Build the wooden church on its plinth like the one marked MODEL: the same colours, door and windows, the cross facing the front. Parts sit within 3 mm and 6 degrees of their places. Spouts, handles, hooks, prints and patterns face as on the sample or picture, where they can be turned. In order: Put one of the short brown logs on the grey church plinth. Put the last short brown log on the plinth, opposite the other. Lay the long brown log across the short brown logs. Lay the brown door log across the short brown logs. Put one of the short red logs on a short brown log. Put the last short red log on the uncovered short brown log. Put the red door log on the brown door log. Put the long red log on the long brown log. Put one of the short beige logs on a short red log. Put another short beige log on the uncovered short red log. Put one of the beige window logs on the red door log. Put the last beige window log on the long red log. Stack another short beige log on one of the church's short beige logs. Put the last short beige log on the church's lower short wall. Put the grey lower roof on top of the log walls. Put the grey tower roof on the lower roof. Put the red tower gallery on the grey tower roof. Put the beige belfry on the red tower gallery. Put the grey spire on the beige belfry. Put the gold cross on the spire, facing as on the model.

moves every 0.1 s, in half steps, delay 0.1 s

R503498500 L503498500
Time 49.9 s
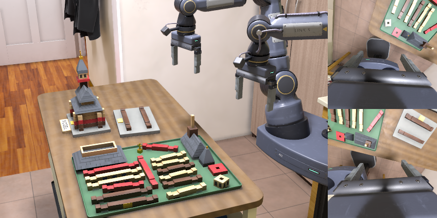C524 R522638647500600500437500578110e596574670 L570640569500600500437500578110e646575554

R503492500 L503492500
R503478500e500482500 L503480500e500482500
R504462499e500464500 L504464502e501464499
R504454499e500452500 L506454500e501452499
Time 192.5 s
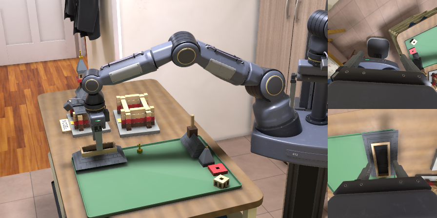C524 R444690597500600500471500596063e518606604 L606630540500600500403500525110e677565574

R504526502
R504524502
R501514501
R501506501
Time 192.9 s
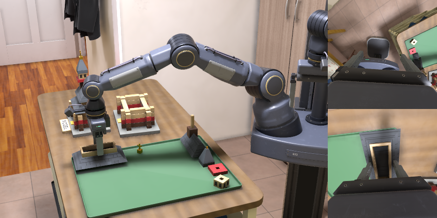C524 R444695597500600500471500596063e517608604 L606630540500600500403500525110e677565574

hold
hold
R504496502500500500475
hold
hold
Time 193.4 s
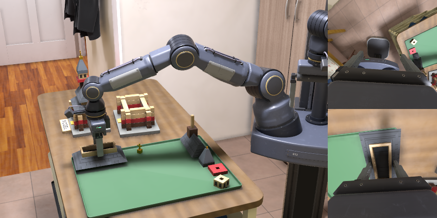C524 R444695597500600500471500596063e517608604 L606630540500600500403500525110e677565574

R501498501
hold
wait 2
R501484501
R503464503
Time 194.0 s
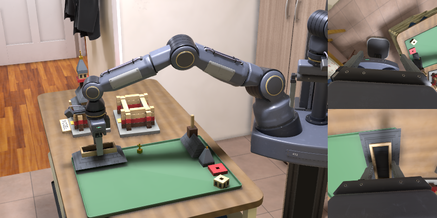C524 R444695597500600500471500596050e517608604 L606630540500600500403500525110e677565574

R507432510500506500500
R511408520500512500500
R517400539500524500500
R520408555500532500500
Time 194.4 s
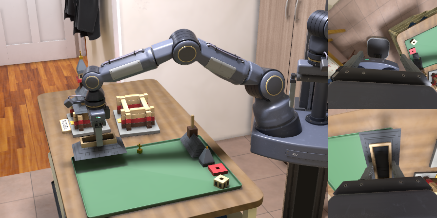C524 R445681600500600500476500597050e521600607 L606630540500600500403500525110e677565574

R524426565500538500500
R524438565500538500500
R526446566500540500500
R526452566500538500500
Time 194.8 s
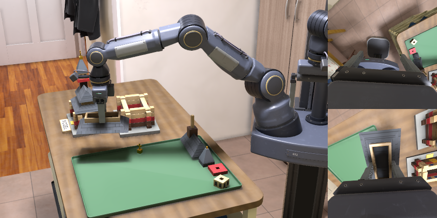C524 R449667613500600500503500600050e527591612 L606630540500600500403500525110e677565574

R526460566500538500500
R524462565500540500500
R524466565500540500500
R526470566500540500500
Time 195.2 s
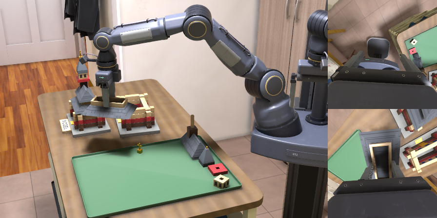C524 R454659626500600500531500595050e531586616 L606630540500600500403500525110e677565574

R524472567500538500500
R524474565500538500500
R526478566500538500500
R526482566500540500500
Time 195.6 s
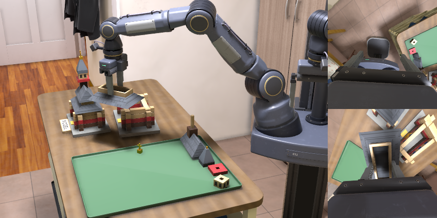C524 R458655637500600500552500585050e533583619 L606630540500600500403500525110e677565574

R526484566500540500500
R524488565501538501500
R526490566501538501500
R526496563500538500500
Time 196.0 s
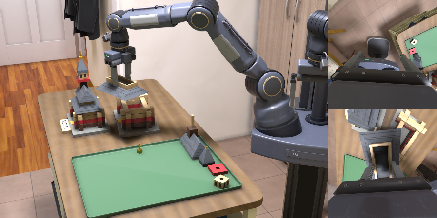C524 R463652651500600500574500567050e535581623 L606630540500600500403500525110e677565574

R524500565500540500500
R524508565500538500500
R524518565500538500500
R524532562500538500500
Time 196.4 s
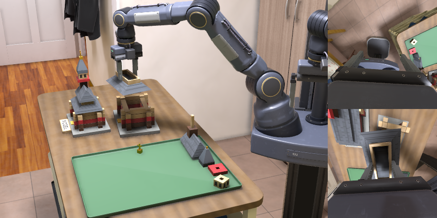C524 R468654666500600500591500541050e534582626 L606630540500600500403500525110e677565574

R521550552500530500500
R515562537500522500500
R508554520
R504536507
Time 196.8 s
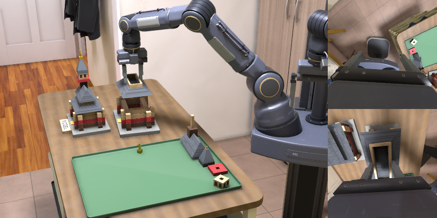C524 R471665675500600500598500522050e530586628 L606630540500600500403500525110e677565574

R503514500
hold
R503496500
hold
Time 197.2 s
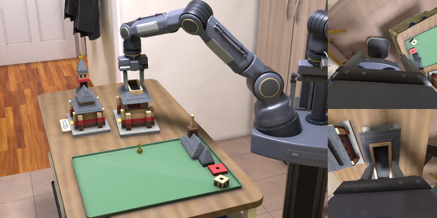C524 R471668675500600500598500522050e530586628 L606630540500600500403500525110e677565574

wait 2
R503504500500502500500
R500512500e489512494
R500518500
R501520501
R504520502
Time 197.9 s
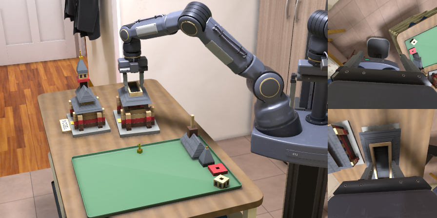C524 R471671675500600500598500521050e528588627 L606631540500600500403500525110e677565574

R504520502
R503516500
R503510500
hold
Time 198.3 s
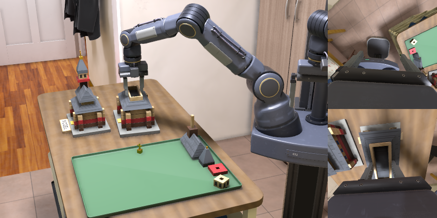C524 R471676675500600500598500521050e527589627 L606630540500600500403500525110e677565574

hold
hold
hold
R501500501500500500513
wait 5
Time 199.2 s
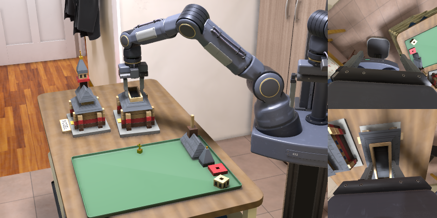C524 R471676675500600500598500521050e527590627 L606631540500600500403500525110e676565574

hold
hold
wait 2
R503482500
R506466497
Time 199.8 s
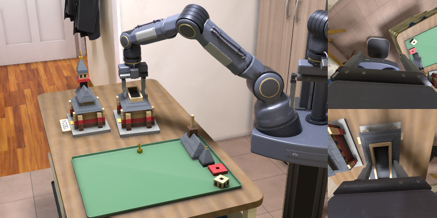C524 R471676675500600500598500521063e527589627 L606630540500600500403500525110e677565574

R522454485
R539454469500498500481
R563462447
R580474434500498500500
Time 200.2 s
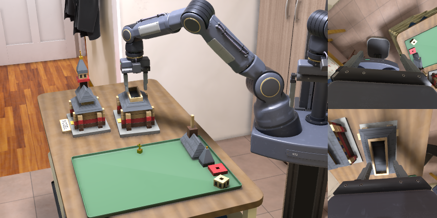C524 R475669672500600500598500521063e533583625 L606630540500600500403500525110e677565574

R589486426500498500500
R591494424500496500500
R592500423
R592502423499498499500
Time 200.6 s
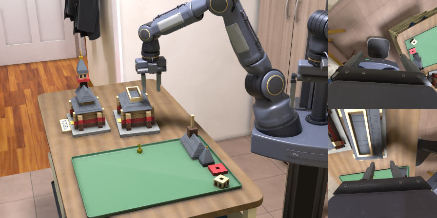C524 R494665655499600500597501524044e560566630 L606631540500600500403500525110e676565574

R592504423499498499500
R591506424
R591510424500498500500
R588514424
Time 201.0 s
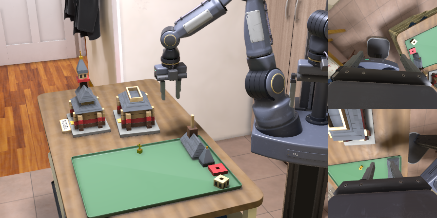C524 R512667639499600500597501525044e578564645 L606630540500600500403500525110e676565574

R579520432500498500500
R564524446499498499500
R539526469
R517524489
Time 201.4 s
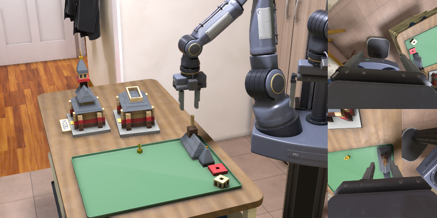C524 R527671626499600500596500527044e584564648 L606630540500600500403500525110e676565574

R504516499500500500500
hold
hold
hold
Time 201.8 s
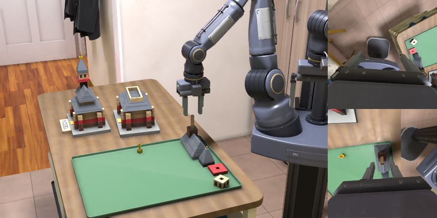C524 R527674625500600500596500527044e582564647 L606630540500600500403500525110e676565574

R501520501
R500540500
R500548500
R500540500
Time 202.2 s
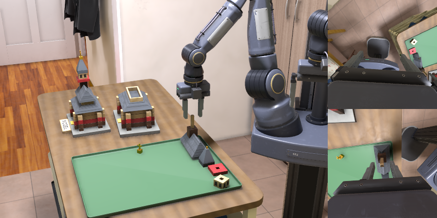C524 R527678625500600500596500527044e578564645 L606630540500600500403500525110e676565574

R501536501500500500500
R503536500
R503538500
R501536501
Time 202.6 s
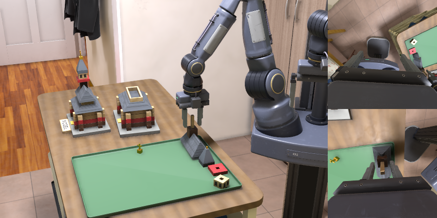C524 R527687625500600500596500527044e570564638 L606630540500600500403500525110e676565574

R501526501
R501514501
R503506500
hold
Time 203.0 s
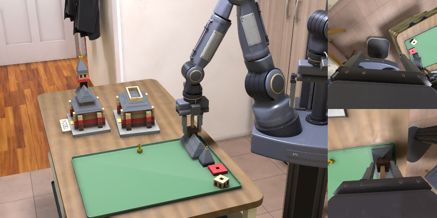C524 R527693625500600500596500527044e564565633 L606631540500600500403500525110e676565574

hold
R503498503500500500475
hold
hold
hold
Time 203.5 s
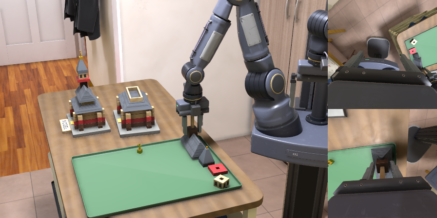C524 R527693625500600500596500527036e563565633 L606630540500600500403500525110e676565574

hold
hold
hold
R503498500
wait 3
R501484501
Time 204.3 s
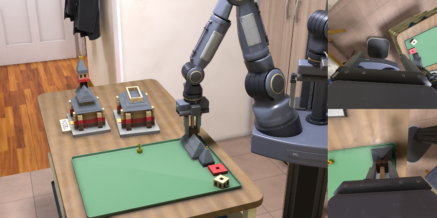C524 R527693625500600500596500527031e563565633 L606630540500600500403500525110e676565574

R501466501
R495440507
R489418515
R473410530
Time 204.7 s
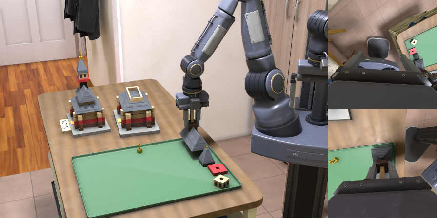C524 R526683626500600500596500527031e574564641 L606630540500600500403500525110e676565574

R459412546
R447426557500502500500
R437434564500504500500
R434446570
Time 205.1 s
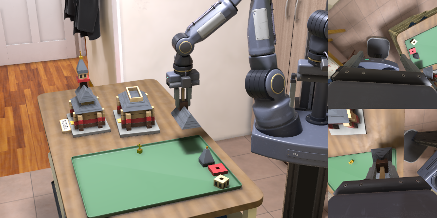C524 R515667637500600500597500526031e579564645 L606630540500600500403500525110e676565574

R431452572500502500500
R431460572
R431464572501502501500
R428466575
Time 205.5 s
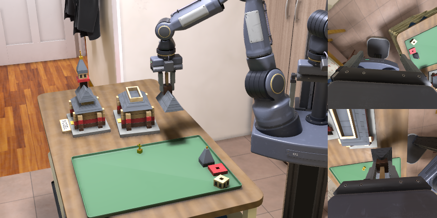C524 R502659650501600500597499525031e572564640 L606630540500600500403500525110e676565574

R425470578501504501500
R425474578
R428478578
R426480579500502503500
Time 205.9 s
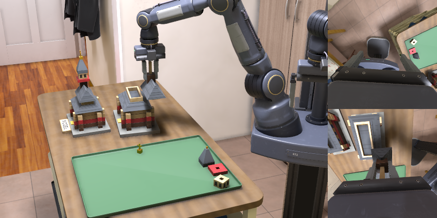C524 R487653665501600500597499523031e552570626 L606631540500600500403500525110e676565574

R428486578
R436496567500502500500
R450504555500502500500
R472514531
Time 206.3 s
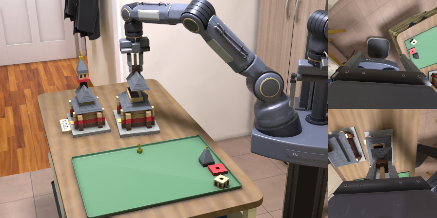C524 R471652681501600500598499521031e529588629 L606630540500600500403500525110e677565574

R492516512
R503510500
hold
R503498500
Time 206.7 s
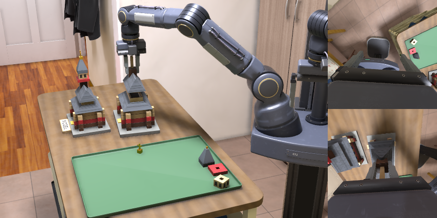C524 R470655683500600500598500521031e527589630 L606630540500600500403500525110e677565574

R501498501
R501500501
R503508500
R501516499
R501522499
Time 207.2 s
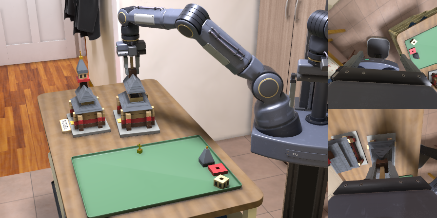C524 R470656683500600500598500521031e527590630 L606630540500600500403500525110e677565574

R503524500
R503520500
R503514500
hold
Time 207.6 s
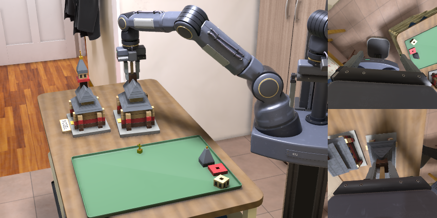C524 R469662683500600500598500521031e526591629 L606630540500600500403500525110e677565574

hold
hold
R504498502500500500513
hold
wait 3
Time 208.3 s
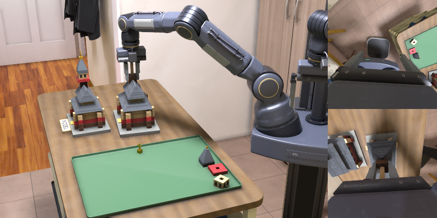C524 R470662683500600500598500521043e526591629 L606630540500600500403500525110e677565574

hold
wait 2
R501484501
R504468499
R512452489499494501500
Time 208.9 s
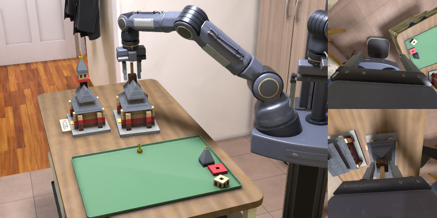C524 R470659683500600500598500521044e526590629 L606630540500600500403500525110e677565574

R522448474499488501500
R543458452500476500500
R558478430500466500518
R570496416500460500500
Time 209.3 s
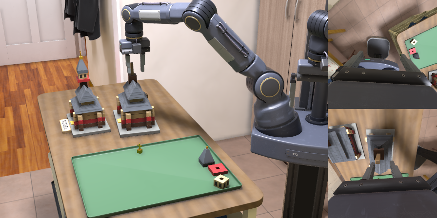C524 R477651673500600500593500536044e538579625 L606630540500600500403500525110e677565574

R571506418500460500500
R571514418499460499500
R571518415499460499500
R570520416500462500500
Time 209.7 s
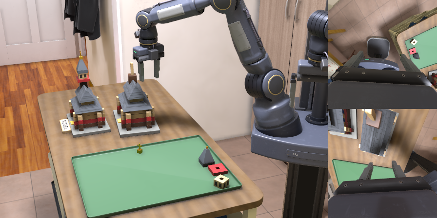C524 R491654656500600500580500560062e559567630 L606631540500600500403500525110e676565574

R571522415500460500500
R571524415500460500500
R568526418501460499500
R570530416500460500500
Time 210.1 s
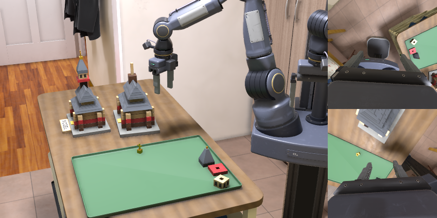C524 R505660638500600500559500580062e574564643 L606630540500600500403500525110e676565574

R571532418499460499500
R573534417499460499500
R571536415499460499500
R570538416500460500500
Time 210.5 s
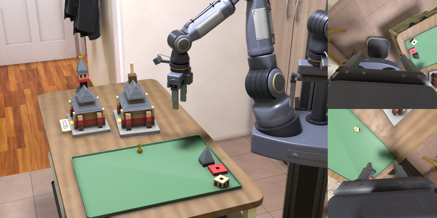C524 R519667621500600500534500594062e578565648 L606630540500600500403500525110e676565574

R570540416500462500500
R570544416500460500500
R568544418499462499500
R567546419499462499500
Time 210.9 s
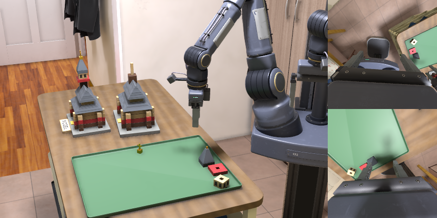C524 R531675606500600501510499600062e575565647 L606630540500600500403500525110e676565574

R567550419499462499500
R564556425497464500500
R561562427497466500500
R552568438500470500500
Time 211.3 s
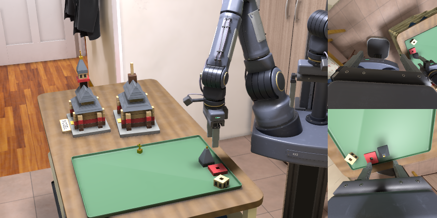C524 R545688587500600500480500598062e562566630 L606630540500600500403500525110e676565574

R537566455500478500500
R522554477
R510538493497496500500
R501518501
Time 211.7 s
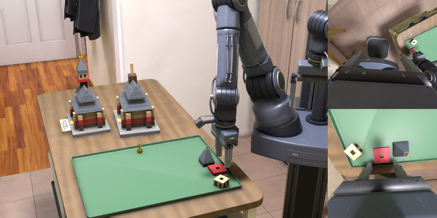C524 R550699581500600500470500595062e554570614 L606631540500600500403500525110e676565574

hold
R501498501
hold
R501500501
R501506501
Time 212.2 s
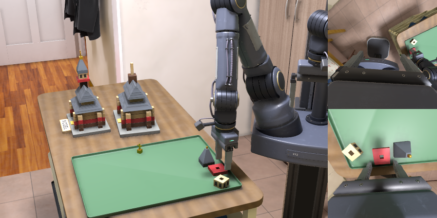C524 R550700581500600500470500595062e554570613 L606630540500600500403500525110e676565574

R501514501
R501520501
R501522501
R501518501
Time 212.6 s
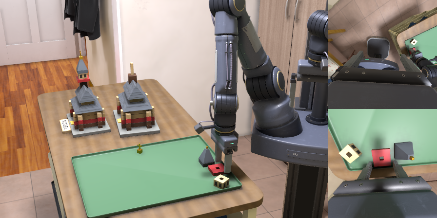C524 R550704581500600500470500595062e552572608 L606631540500600500403500525110e676565574

R501514501
hold
hold
hold
